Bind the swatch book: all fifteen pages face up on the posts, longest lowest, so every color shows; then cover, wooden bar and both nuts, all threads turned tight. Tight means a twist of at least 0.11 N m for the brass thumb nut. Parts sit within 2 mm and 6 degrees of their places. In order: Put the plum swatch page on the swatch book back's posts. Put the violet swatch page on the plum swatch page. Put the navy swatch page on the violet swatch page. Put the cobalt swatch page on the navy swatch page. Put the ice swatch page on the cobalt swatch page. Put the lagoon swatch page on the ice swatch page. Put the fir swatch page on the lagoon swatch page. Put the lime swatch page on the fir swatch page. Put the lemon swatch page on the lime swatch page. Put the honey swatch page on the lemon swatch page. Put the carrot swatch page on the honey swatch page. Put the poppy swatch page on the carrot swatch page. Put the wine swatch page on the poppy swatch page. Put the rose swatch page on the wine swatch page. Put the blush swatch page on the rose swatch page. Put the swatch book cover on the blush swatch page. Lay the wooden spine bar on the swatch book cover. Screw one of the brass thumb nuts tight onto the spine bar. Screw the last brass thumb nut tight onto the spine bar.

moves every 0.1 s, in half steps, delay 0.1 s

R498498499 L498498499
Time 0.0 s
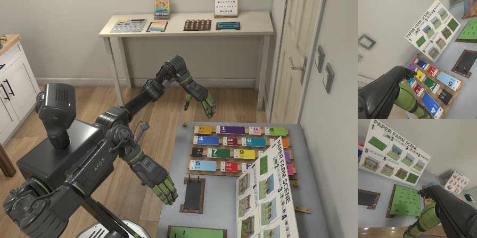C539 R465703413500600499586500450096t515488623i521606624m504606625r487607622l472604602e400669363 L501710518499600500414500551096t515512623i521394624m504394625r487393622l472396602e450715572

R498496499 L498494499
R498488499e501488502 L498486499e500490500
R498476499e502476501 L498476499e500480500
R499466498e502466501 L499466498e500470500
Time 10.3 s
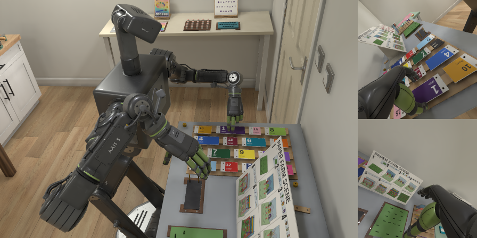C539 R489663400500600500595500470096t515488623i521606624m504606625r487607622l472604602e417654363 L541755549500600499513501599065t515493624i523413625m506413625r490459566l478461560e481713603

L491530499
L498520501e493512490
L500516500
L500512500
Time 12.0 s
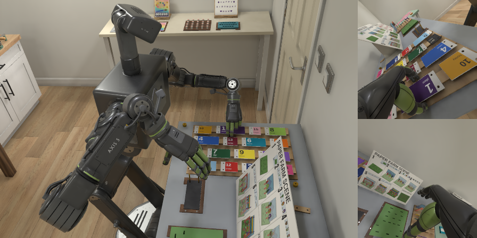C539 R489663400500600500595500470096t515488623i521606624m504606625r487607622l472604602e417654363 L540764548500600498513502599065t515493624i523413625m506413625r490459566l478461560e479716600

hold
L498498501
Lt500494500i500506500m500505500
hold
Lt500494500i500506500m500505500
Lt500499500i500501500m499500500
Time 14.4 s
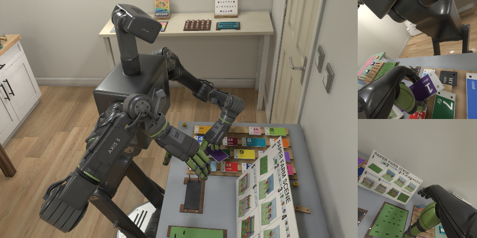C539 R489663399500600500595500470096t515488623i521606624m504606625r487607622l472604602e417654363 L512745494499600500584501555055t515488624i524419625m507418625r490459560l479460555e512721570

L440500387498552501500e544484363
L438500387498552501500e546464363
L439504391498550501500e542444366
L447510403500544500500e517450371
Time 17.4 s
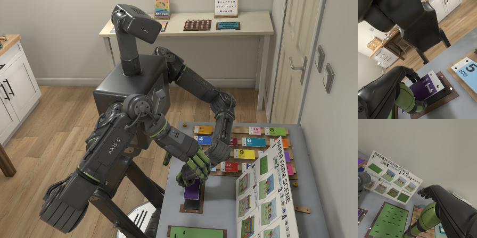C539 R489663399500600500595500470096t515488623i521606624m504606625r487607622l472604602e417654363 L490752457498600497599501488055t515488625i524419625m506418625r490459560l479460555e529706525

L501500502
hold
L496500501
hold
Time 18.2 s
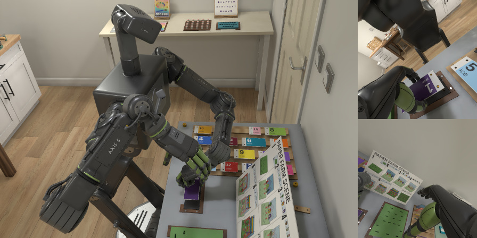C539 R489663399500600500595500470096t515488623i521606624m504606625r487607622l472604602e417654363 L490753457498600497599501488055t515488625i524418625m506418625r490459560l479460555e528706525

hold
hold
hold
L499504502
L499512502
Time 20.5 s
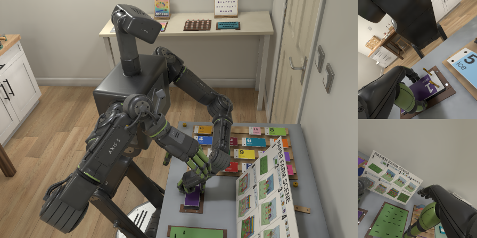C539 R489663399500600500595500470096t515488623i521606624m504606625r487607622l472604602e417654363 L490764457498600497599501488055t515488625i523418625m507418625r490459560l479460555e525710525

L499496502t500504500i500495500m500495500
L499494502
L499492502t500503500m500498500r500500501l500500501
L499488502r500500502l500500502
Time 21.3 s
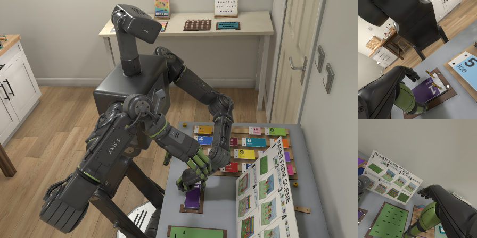C539 R489663399500600500595500470096t515488623i521606624m504606625r487607622l472604602e417654363 L490759457498600497599501488064t515493625i523413625m507414625r490459563l478460557e527708525

L523436514500488500500
L548450527500476500500r500501501l501500501
L571464541500464500500r500501501
L590478554500454500500l500501501e522482594
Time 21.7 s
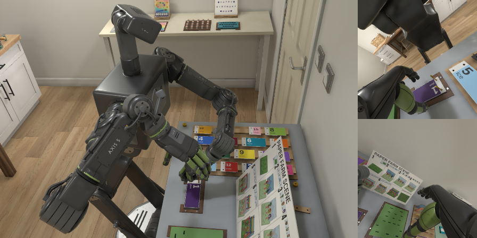C539 R489663399500600500595500470096t515488623i521606624m504606625r487607622l472604602e417654363 L496746460499600497600501498064t515493625i523413625m507414625r490459565l478460559e531704531

L599490564501450502500e515482604
L605496568501446502500
L607500568501446502500
L606502566500446500500
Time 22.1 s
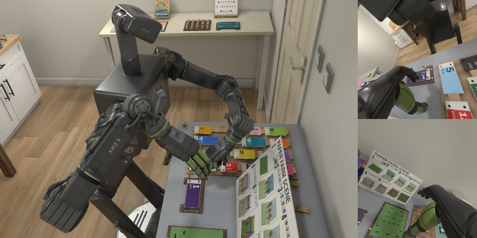C539 R489663399500600500595500470096t515488623i521606624m504606625r487607622l472604602e417654363 L518744473499600497594502535064t515493625i523413625m507414625r490460566l478461560e534701553

L609504561502446499500l501500500
L612502558502446499500
L613504553500446500500
L611508550500448500500
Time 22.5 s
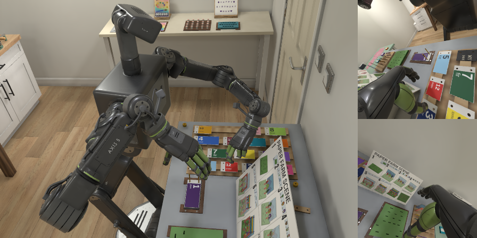C539 R489663399500600500595500470096t515488623i521606624m504606625r487607622l472604602e417654363 L542745486499600498572502569064t515493625i523413625m507414625r490460566l479461560e532698569

L612514543500448500500
L610524539500448500500e502492506
L605536535502452499500
L590540527502460499500
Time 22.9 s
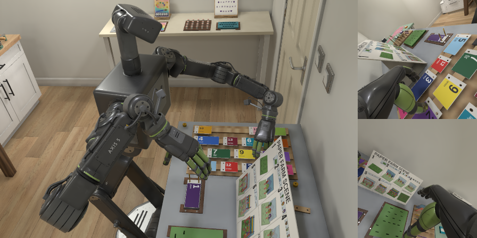C539 R489663399500600500595500470096t515488623i521606624m504606625r487607622l472604602e417654363 L567748496499600498539503592064t515493625i523413625m507414625r490460566l479461560e531696574

L566542517500468500500
L541532510499480498500
L520520504501490498500
L507508502
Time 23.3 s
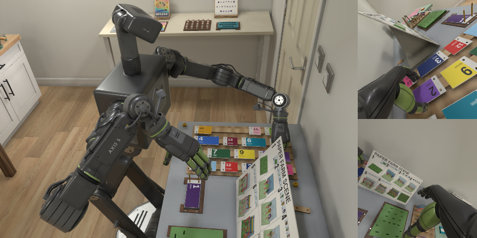C539 R489663399500600500595500470096t515488623i521606624m504606625r487607622l472604602e417654363 L582757500499600498515502599064t515493625i523413625m507414625r490460566l479461560e532698570

hold
hold
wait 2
L498498499
hold
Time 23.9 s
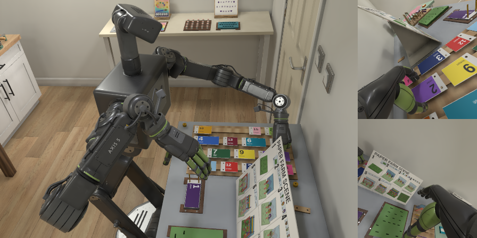C539 R489663399500600500595500470096t515488623i521606624m504606625r487607622l472604602e417654363 L583758500500600499514501599064t515493625i523413625m507414625r490460566l479461560e532698569

hold
hold
L494510500
L490520501498500499500
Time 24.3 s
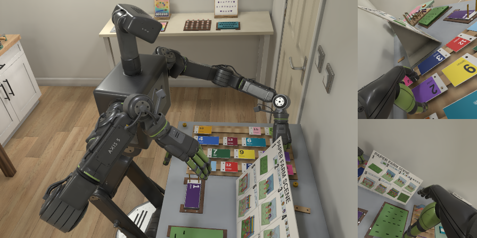C539 R489663399500600500595500470096t515488623i521606624m504606625r487607622l472604602e417654363 L583758500500600499514501599064t515493625i523413625m507414625r490460566l479461560e532698569

L492524500
L496520501
L498512501
L499506502
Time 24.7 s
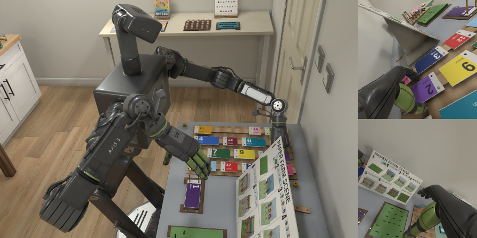C539 R489663399500600500595500470096t515488623i521606624m504606625r487607622l472604602e417654363 L582764500500600498514502599064t515493625i523413625m507414625r490460566l479461560e531700568

hold
hold
Lt500497499i500505500m499505500
hold
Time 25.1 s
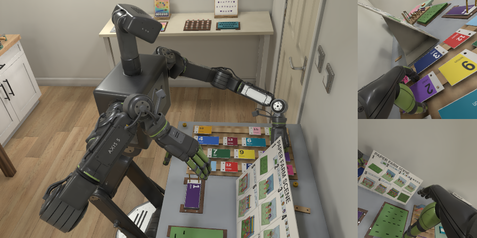C539 R489663399500600500595500470096t515488623i521606624m504606625r487607622l472604602e417654363 L582764500500600498514502599064t515493625i523413625m507414625r490460566l479461560e531701568

Lt500496500i500505500m500505500
Lt500499500i501500500m500500501
Lt500494500i500502500m500502500r500500499l500500499
Lr500500497l500500497
L498496501t500494500i500503500
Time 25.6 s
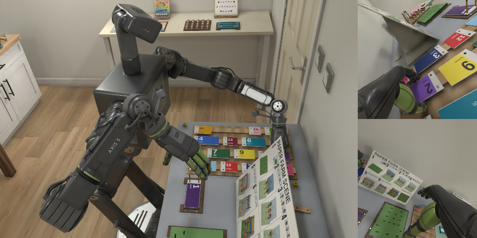C539 R489663399500600500595500470096t515488623i521606624m504606625r487607622l472604602e417654363 L582764500500600498514502599056t515489624i524418625m506418625r490460565l479461559e531701568

L498490501m500503500r500500497l500500497
L497478503i500503500r500500497l500499498
L489458504500504500500r500499498
L476440503500510500500l500499499
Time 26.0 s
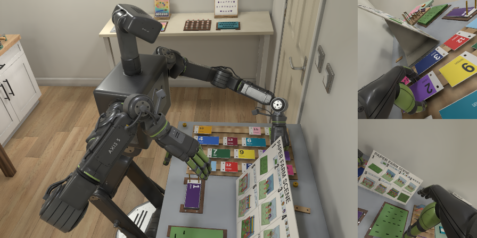C539 R489663399500600500595500470096t515488623i521606624m504606625r487607622l472604602e417654363 L582762500500600498514502599055t515488624i524419625m506419626r490460562l479461556e531700569

L451432503500518500500
L427436499500528500500e497476539
L403454492500538500500e495482531
L388472484501546502500
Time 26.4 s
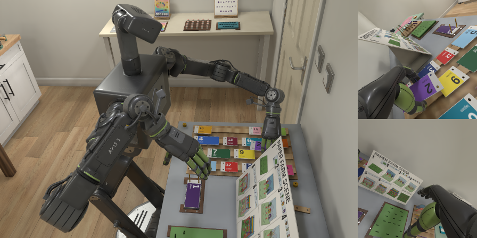C539 R489663399500600500595500470096t515488623i521606624m504606625r487607622l472604602e417655363 L570748499501600498531502595055t515489624i524419625m506419626r491459561l478460555e530696577

L380488472501552502500
L379496462501554502500
L382500450501554502500
L385500445501556502500
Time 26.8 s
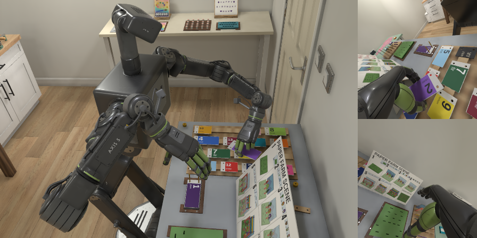C539 R489663399500600500595500470096t515488623i521606624m504606625r487607622l472604602e417654363 L544745493499600499564501577055t515489624i524419625m506419626r491459561l478460555e529696577

L388498440500556500500
L392498435500554500500e518516415
L392500428501554502500e517514399
L397500425500552500500
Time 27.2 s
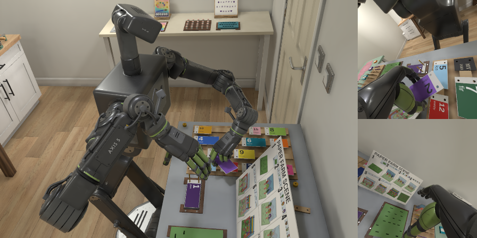C539 R489663399500600500595500470096t515488623i521606624m504606625r487607622l472604602e417654363 L520745479499600499590501543055t515489624i524419625m506419626r491459561l478460555e533701562

L401504422500552500500
L405510422500552500500
L415514428500546500500
L429516438500538500500
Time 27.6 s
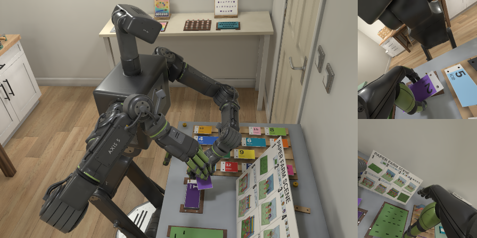C539 R489663399500600500595500470096t515488623i521606624m504606625r487607622l472604602e417654363 L498747461499600500600501505055t515489624i524419625m506419626r491459561l478460555e532704536

L449512457498528501500
L469506474498516501500e490490453
L486502490500508500500e499486477
Le501492491
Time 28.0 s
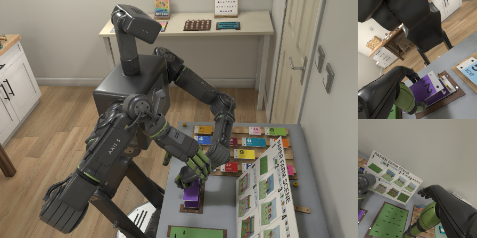C539 R489663399500600500595500470096t515488623i521606624m504606625r487607622l472604602e417654363 L489750452499600501599501487055t515489624i524419625m506419626r490459561l478460555e528704519

hold
hold
hold
hold
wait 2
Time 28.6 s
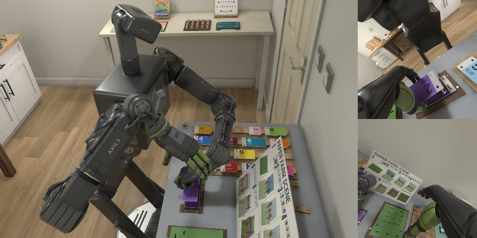C539 R489663399500600500595500470096t515488623i521606624m504606625r487607622l472604602e417654363 L489750452499600501599501487055t515489624i524419625m506419626r490459561l478460555e528703518

hold
hold
L499498504
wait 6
L503502516496500501500
L504504528495498504500
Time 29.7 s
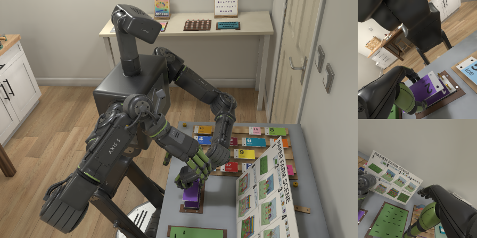C539 R489663399500600500595500470096t515488623i521606624m504606625r487607622l472604602e417654363 L489750453499600501599501487055t515489624i524419625m506419626r491459561l478460555e528703518

L505506530495498504500
L503504522
L501504510
L499506502
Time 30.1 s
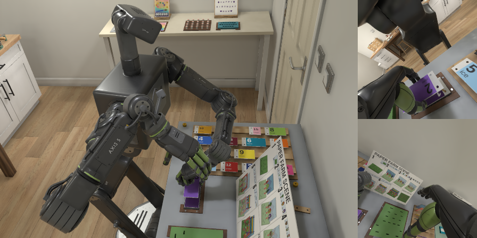C539 R489663399500600500595500470096t515488623i521606624m504606625r487607622l472604602e417654363 L490751458497600497599503487055t515489624i524419625m506419626r491459561l478460555e529704525

L499504502
L499502504
L501500502
L500500500
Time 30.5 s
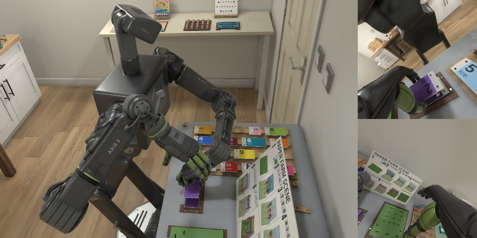C539 R489663399500600500595500470096t515488623i521606624m504606625r487607622l472604602e417654363 L490752458497600497599503487055t515489624i524419625m506419626r491459561l478460555e529705525

L498500501
L497500503
L497500503
L499500504
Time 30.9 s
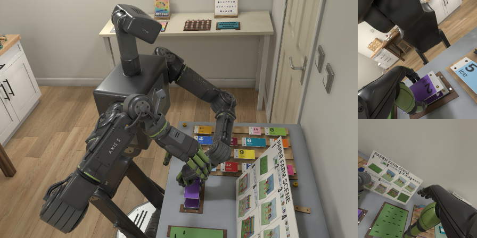C539 R489663399500600500595500470096t515488623i521606624m504606625r487607622l472604602e417654363 L490753458497600497599503487055t515489624i524419625m506419626r491459561l478460555e529705525

L499502504
L499502502
hold
Lt501494500r499499499l500500499
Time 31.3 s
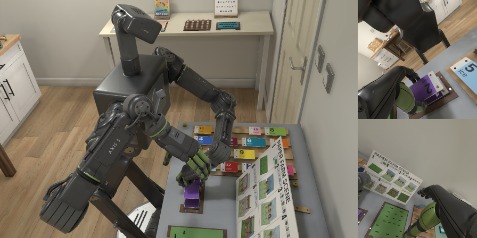C539 R489663399500600500595500470096t515488623i521606624m504606625r487607622l472604602e417654363 L490754458497600497599503487055t515489624i524419625m506419626r491459561l478460555e529705525

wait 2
L499504502
L499512502
L499520502
L501526502
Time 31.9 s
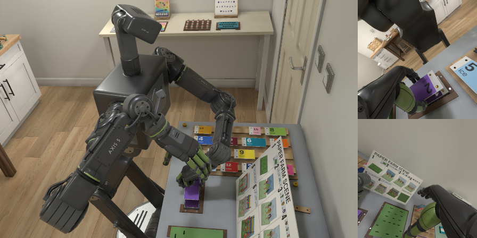C539 R489663399500600500595500470096t515488623i521606624m504606625r487607622l472604602e417654363 L490755458497600498599503487055t515488624i524419625m506419626r490458560l478460554e529706525

L501530502
L499530502
L499524502
L499514502
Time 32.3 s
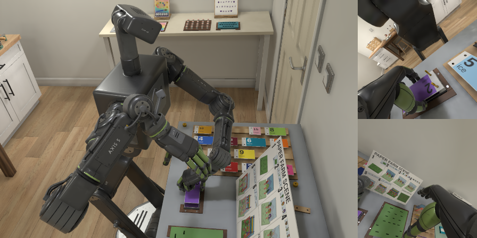C539 R489663399500600500595500470096t515488623i521606624m504606625r487607622l472604602e417654363 L490761458497600498599503487055t515488624i524419625m506419626r490458560l478460554e527708525

L499506502
hold
hold
hold
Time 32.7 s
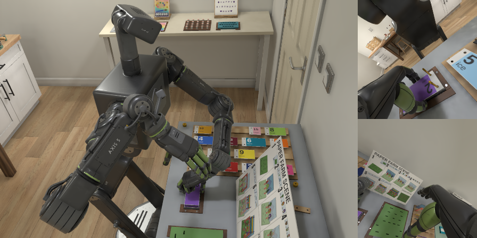C539 R489663399500600500595500470096t515488623i521606624m504606625r487607622l472604602e417654363 L490764458497600497599503487055t515488624i524419626m506419626r490458560l478460554e526709525

Lt500497500i500501500m500501500
L499500502t499500500i500501500m500501500
Lt500502500i500498500m500498500
L499496502t500504500i500495500m500495500
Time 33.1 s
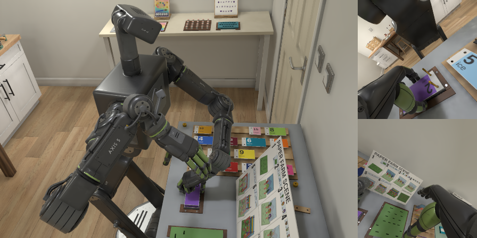C539 R489663399500600500595500470096t515488623i521606624m504606625r487607622l472604602e417654363 L490764458497600497599503487056t515489625i524419626m506418626r490458560l478460554e526709525

Lt500504500
L501492502m500496500r500500501l500500501
L499486502r500500502l500500502
L499478502
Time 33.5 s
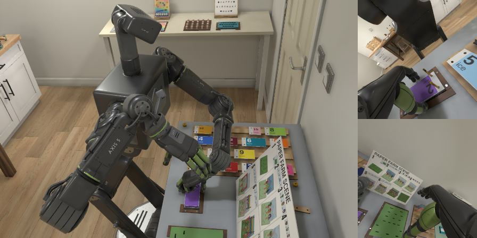C539 R489663399500600500595500470096t515488623i521606624m504606625r487607622l472604602e417654363 L490763458497600497599503487065t515493625i524414626m506413626r490458560l478460555e526709525

L499462502r500500502l500500502
L501446502r500500502
L506438505500494500500r500500502l501500502
L514438512500488500500r500500502e522474516
